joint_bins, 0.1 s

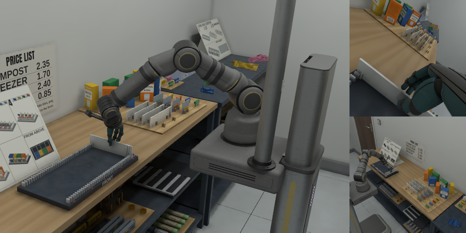R joints -39 51 -9 82 -33 63 146, 510 151 67, 21 1 -98, 0 -100 -1, 17, tips 9 25 104, 18 55 105, 4 54 105. Torso joints 579. Base. Camera -327 1377 757, 40 -84 -36, -89 -45 6

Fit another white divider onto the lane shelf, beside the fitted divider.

129 120 128 130 129 133 121 53 128 128 128 128 128 128 128 128 128 128 128 128 128
